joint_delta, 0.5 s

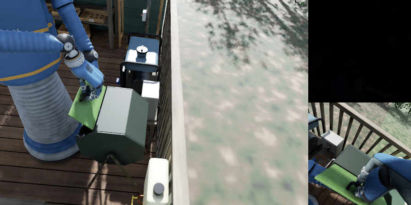R joints 101 4 72 90 89 59 -137, 562 155 507, -24 -23 -94, 66 67 -33, 0, tips 27 62 198, 37 86 199, 7 86 199, -22 90 193. L joints 33 9 125 48 3 90 -56, 625 288 27, -6 2 -100, -8 -100 -1, 61, tips 27 -31 198, 41 -118 200, 11 -118 199, -18 -65 106. Torso joints 421. Camera 1316 -150 1320, -43 50 -75, 67 74 11

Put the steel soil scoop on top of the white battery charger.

R501499499500498500502500t500517494i500491497m501492496r500498499 L497499502495500506516484t500492499i500507500m500509500r500500500
